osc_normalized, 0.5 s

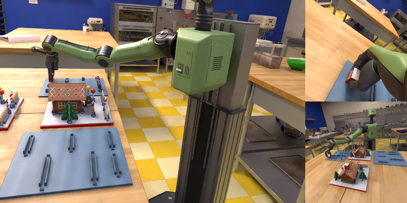R 424 -739 43, 3 -1 -100, -38 -92 0, 27, tips 15 24 124, 24 65 126, 6 66 125, -10 40 66. Base. Camera 831 698 471, -58 -73 -36, -80 60 8

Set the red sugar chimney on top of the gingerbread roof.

[0.041, 0.008, 0.127, -0.050, -0.003, 0.054, 0.79, 0.007, 0.084, -0.030, -0.001, -0.042, -0.012, -0.004, -0.052, -0.020, 0.000, 0.000, -0.033, 0.000, 0.000, 0.000]
